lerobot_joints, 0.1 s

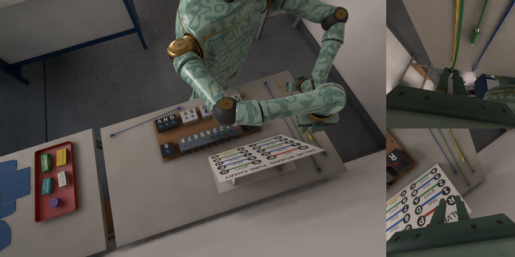R joints 106 17 -88 74 -126 105 -111, 594 -72 1105, 24 6 -97, 68 70 21, 24. L joints 91 27 -111 89 -120 123 -16, 393 205 896, -48 34 -81, -58 -82 0, 12. Torso joints 340. Base. Camera 499 -519 1801, -29 17 -94, 66 75 -7
{"right_j1.pos": 105.8, "right_j2.pos": 17.5, "right_j3.pos": -88.0, "right_j4.pos": 73.9, "right_j5.pos": -125.5, "right_j6.pos": 104.6, "right_j7.pos": -110.9, "right_grip.pos": 21, "left_j1.pos": 91.3, "left_j2.pos": 26.7, "left_j3.pos": -111.0, "left_j4.pos": 88.7, "left_j5.pos": -120.4, "left_j6.pos": 122.6, "left_j7.pos": -16.0, "left_grip.pos": 11, "t1.pos": 340.4, "forward.pos": 0.0, "left.pos": 0.0, "turn_left.pos": 0.0}

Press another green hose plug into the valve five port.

{"right_j1.pos": 110.1, "right_j2.pos": 7.2, "right_j3.pos": -97.1, "right_j4.pos": 66.4, "right_j5.pos": -130.8, "right_j6.pos": 107.2, "right_j7.pos": -114.9, "right_grip.pos": 21, "left_j1.pos": 91.6, "left_j2.pos": 27.0, "left_j3.pos": -111.1, "left_j4.pos": 90.6, "left_j5.pos": -120.6, "left_j6.pos": 122.7, "left_j7.pos": -15.4, "left_grip.pos": 0, "t1.pos": 340.4, "forward.pos": 0.2, "left.pos": 0.2, "turn_left.pos": 0.0}
